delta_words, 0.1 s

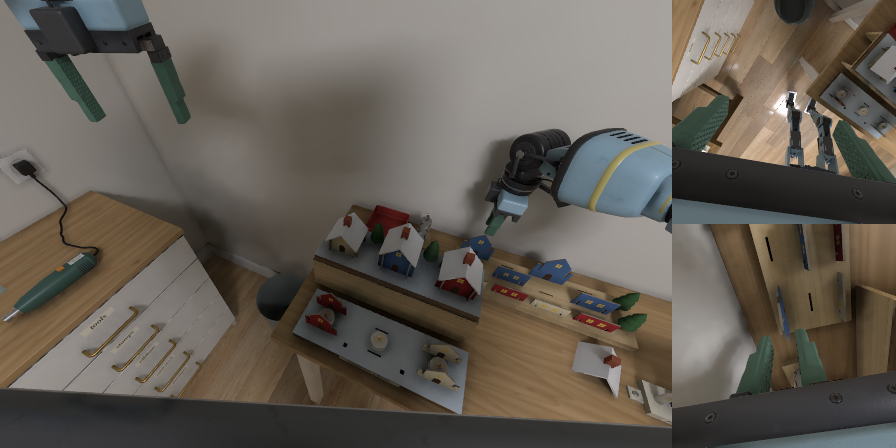R 379 474 447, 0 100 1, -43 1 -90, 24. L -266 154 355, 0 100 0, 100 0 -5, 110. Base. Camera 1415, 0 72 69, 100 0 0

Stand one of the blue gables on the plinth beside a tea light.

R left 1 down 4 tipaway 0 L right 0 B500500500
